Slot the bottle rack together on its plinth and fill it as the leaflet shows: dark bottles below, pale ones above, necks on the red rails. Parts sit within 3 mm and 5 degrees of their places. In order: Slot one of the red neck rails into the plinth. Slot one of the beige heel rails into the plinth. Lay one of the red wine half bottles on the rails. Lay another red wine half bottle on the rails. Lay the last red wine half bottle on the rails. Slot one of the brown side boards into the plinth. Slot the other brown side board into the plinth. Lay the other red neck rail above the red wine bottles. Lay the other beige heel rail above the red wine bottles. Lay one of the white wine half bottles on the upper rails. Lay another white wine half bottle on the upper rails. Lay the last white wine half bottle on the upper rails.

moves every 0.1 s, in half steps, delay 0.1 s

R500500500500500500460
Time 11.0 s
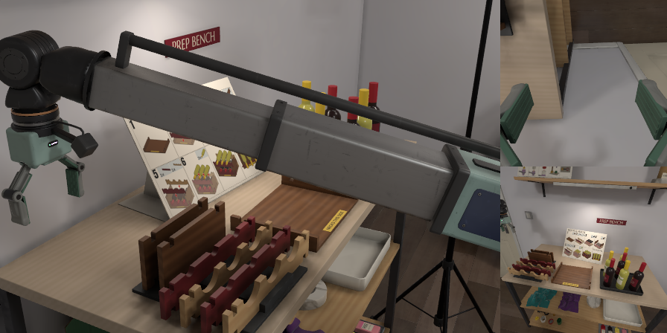C522 R429593440500600500454500411096e453543437

R505500503500504500460
R515502505500510500460
R528506512500520500460
R540508518500528500460
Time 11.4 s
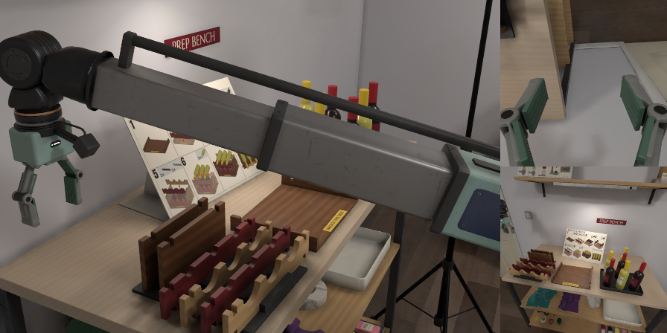C522 R431594441500600500449500414052e455543437

R549510523500534500473
R556512526500540500500
R561512526500544500500
R562514529500544500500
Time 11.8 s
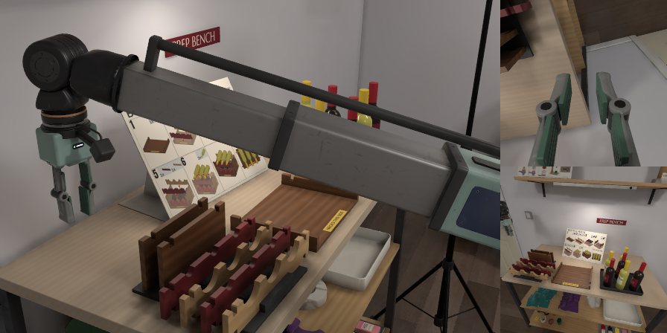C522 R441596445500600500431500428025e465545441

R562512527500544500500
R562514527500544500500
R562514527500544500500
R562514529500544500500
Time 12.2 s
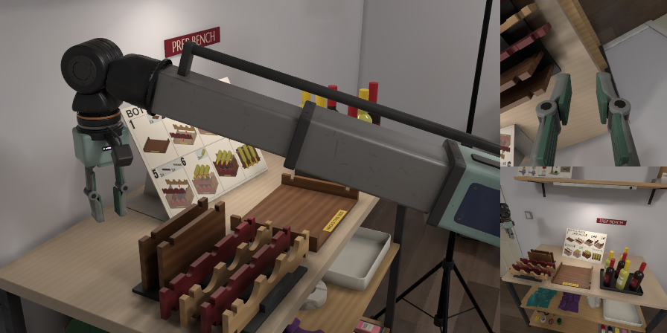C522 R453598451500600500412500452025e476548445

R562512529500544500500
R562512529501544498500
R562514529501544498500
R562514527500544500500
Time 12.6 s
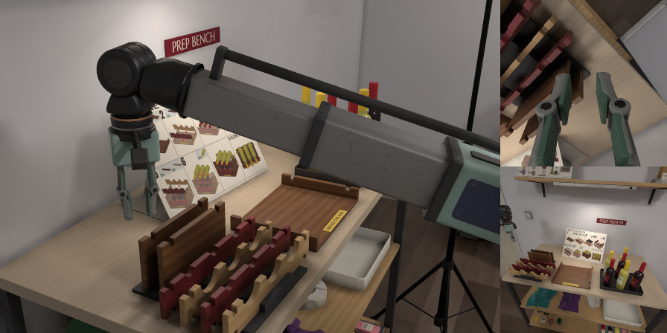C522 R464600456500600500403500477025e486550449

R562514527500544500500
R562514527500544500500
R562514529500544500500
R561516526500544500500
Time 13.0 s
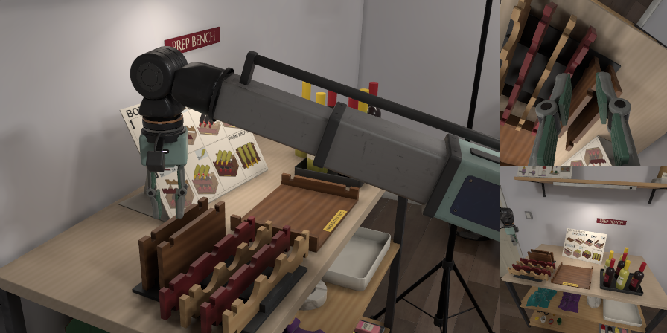C522 R473603460500600500400500501025e497553453

R562516529500546500500
R562518529500546500500
R560522528500544500500
R559528525500542500500
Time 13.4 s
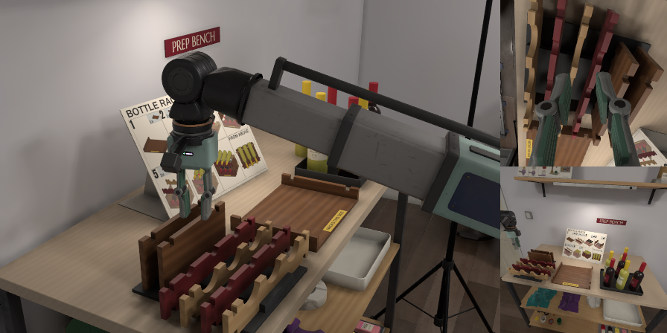C522 R484606465499600500404499528025e507556457

R552538522501536498500
R542548519501530498500
R529552514500520500500
R514552507
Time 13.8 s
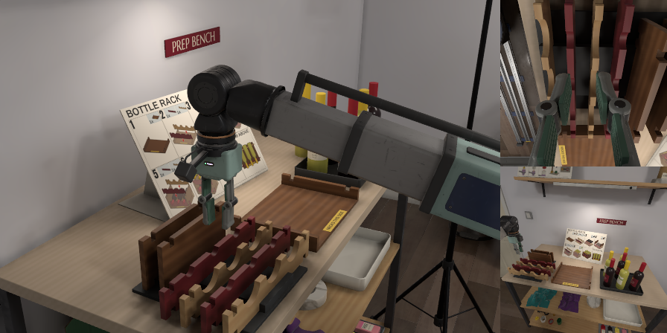C522 R492613469500600500411500546025e515563460

R506538501500504500500
hold
R500508500
hold
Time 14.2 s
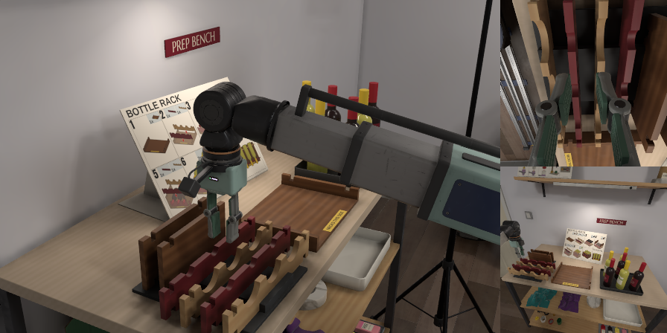C522 R493618469500600500412500548025e516567460

hold
R502502501
R512514506
R522532514
R533556519
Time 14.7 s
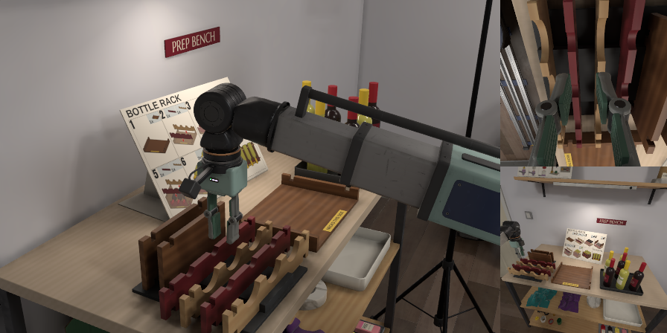C522 R495621470500600500412500548025e517569461

R535574520
R529586514
R516586508
R507578504
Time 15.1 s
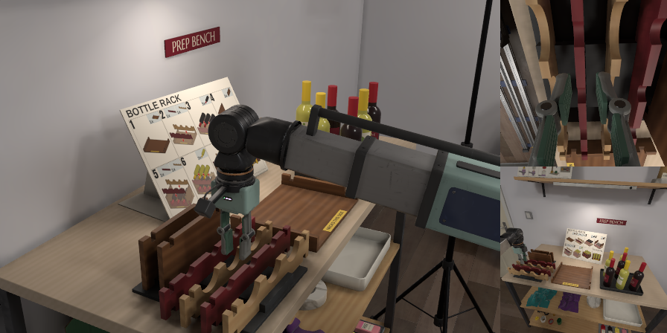C522 R499633472500600500412500548025e522581463

R504566502498502499500
R502548501
R500534500
R500518500
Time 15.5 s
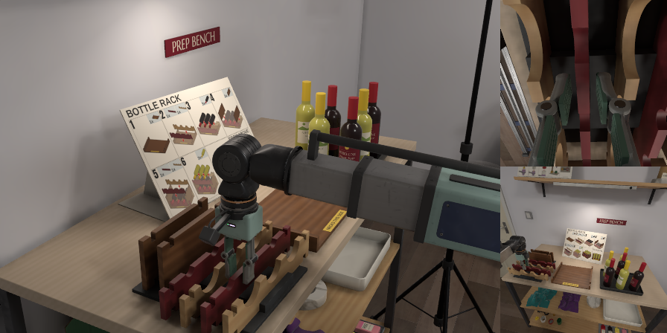C522 R500644473500600499413501549025e523589463

hold
R500502500
R500500500500500500475
hold
hold
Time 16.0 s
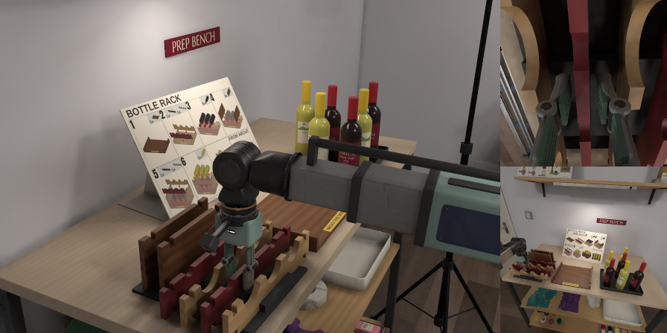C522 R500646473500600499413501549025e523590463

hold
hold
hold
hold
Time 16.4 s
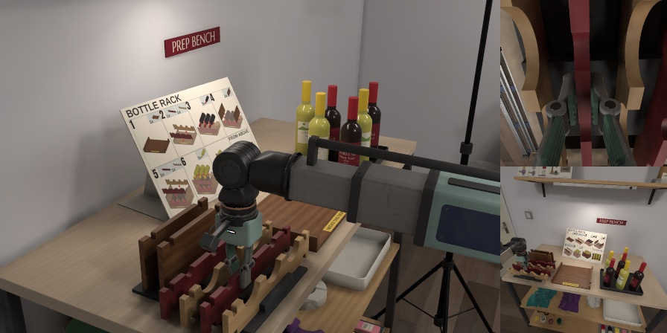C522 R500645473500600499413501549011e523590463

hold
R500482500
R500464500
R504438504
R511422514
R528422543
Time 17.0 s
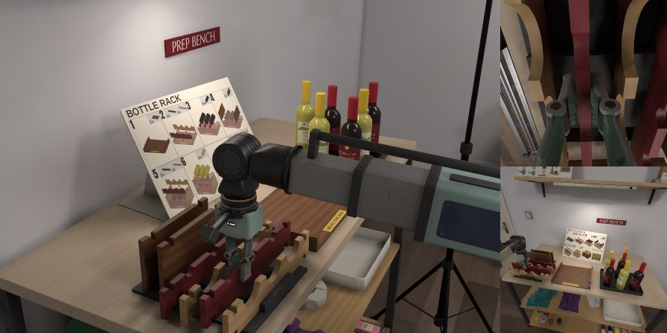C522 R500637474500600499413501549011e523582464

R546434573500498500500
R561454596
R569466607
R570478609
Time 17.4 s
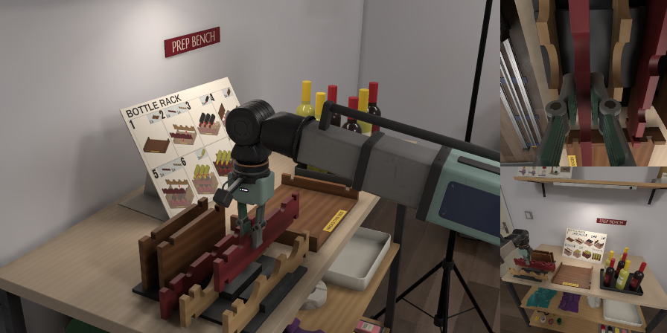C522 R508628486500600499412500548011e531574477

R571482612
R571486612
R573488613
R574492611503498499500
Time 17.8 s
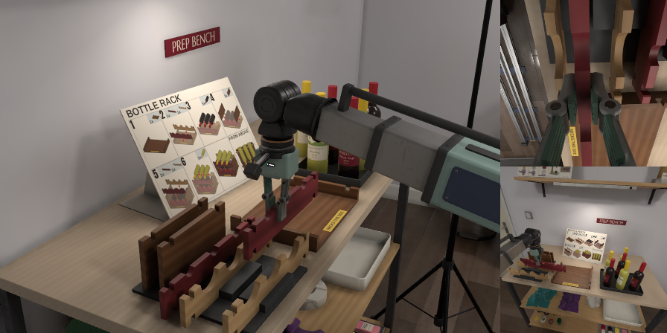C522 R522624508500600498412500548011e542572493

R574494611
R572496610
R572500610
R569506607500500500500
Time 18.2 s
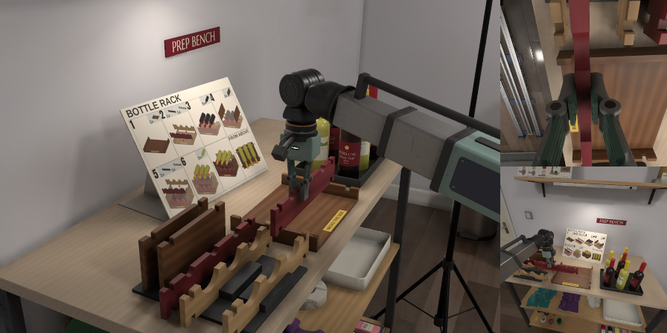C522 R533624525500600499412500547011e552571510

R567514599
R555528582501498498500
R544540560
R528546534
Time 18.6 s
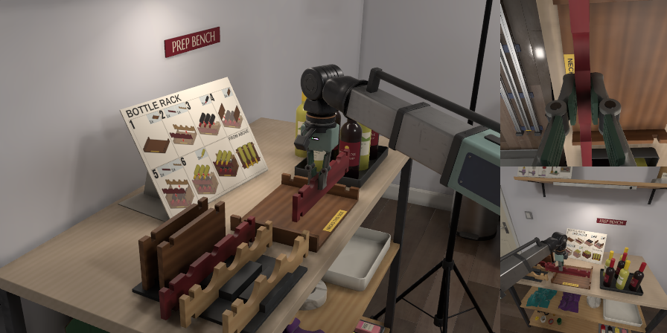C522 R544627542500600499411500546011e560575524

R512542515
R504526504
hold
R500504500
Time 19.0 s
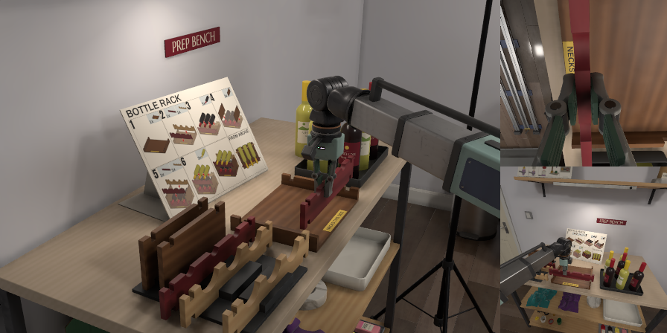C522 R547634545500600499411501546011e561580525

hold
hold
R501516498502500501500
R501534498502502501500
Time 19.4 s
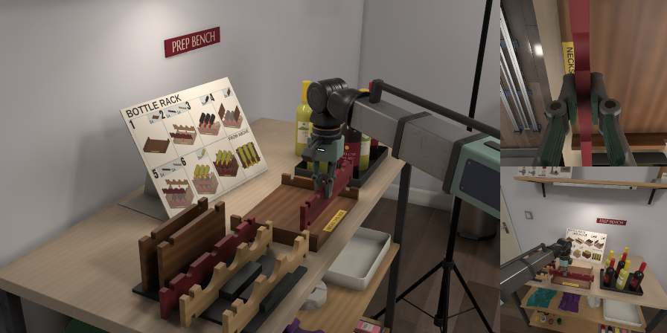C522 R547635545500600499411500546011e561580525

R501542498
R500540500
R500534500502500501500
R500528500
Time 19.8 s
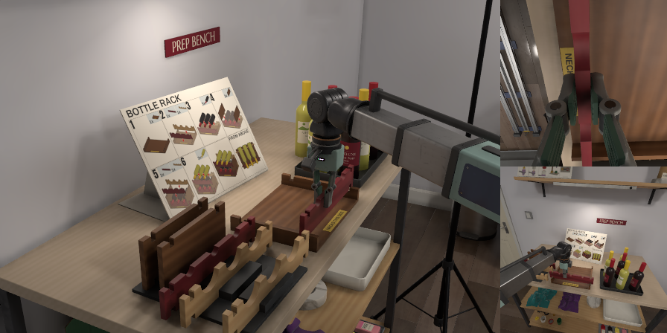C522 R547641545500600500412500547011e562587525

R500522500
R500518500
R498512499
hold
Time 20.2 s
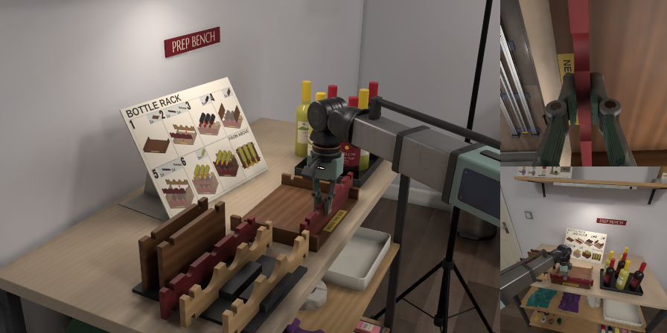C522 R547645545500600500412499547011e562589524

hold
R500504500500500500514
hold
hold
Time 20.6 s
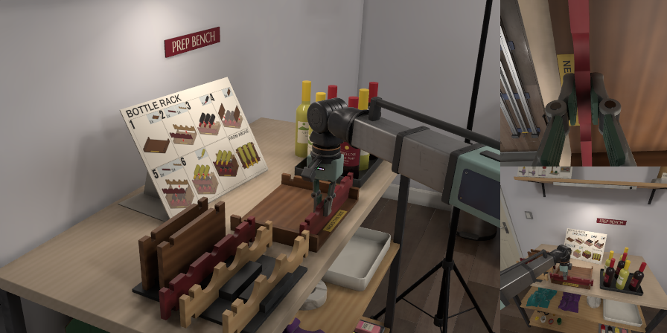C522 R547645545500600500412499547023e562590524

hold
hold
hold
R500480500
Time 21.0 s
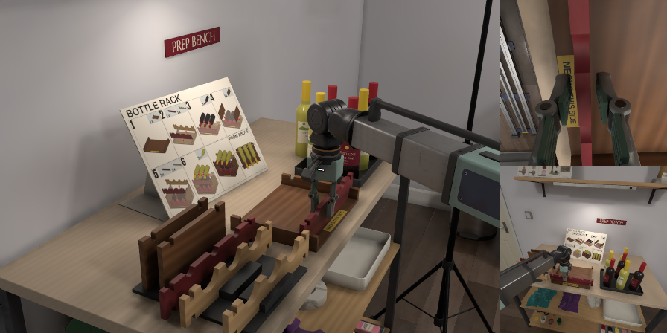C522 R547645545500600500412499547026e562590524

R498458499
R495430493
R485416481
R464416457
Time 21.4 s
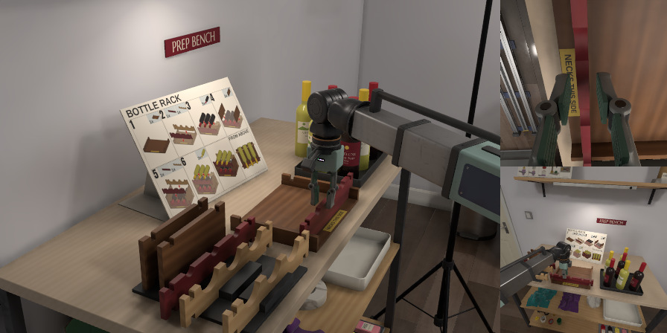C522 R545633543499600501412499547026e561581523

R442430433
R426446416498500499500
R419458407498502499500
R418466405
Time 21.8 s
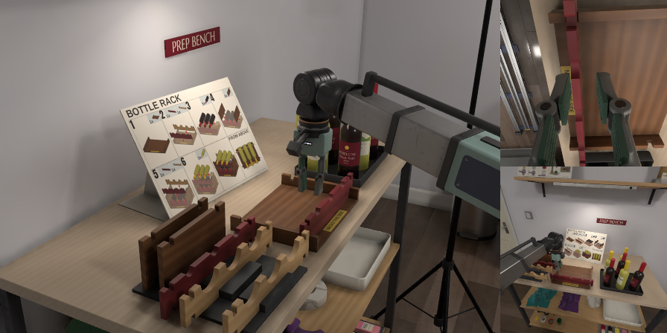C522 R535625530500600500412500547026e551572512

R417470402
R416472399
R415474401
R414476400
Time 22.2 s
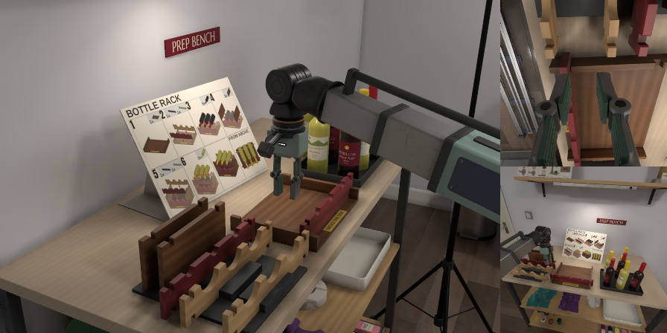C522 R518619511500600500412500547026e539568497

R415478401499502502500
R414480400
R415482401
R417488402
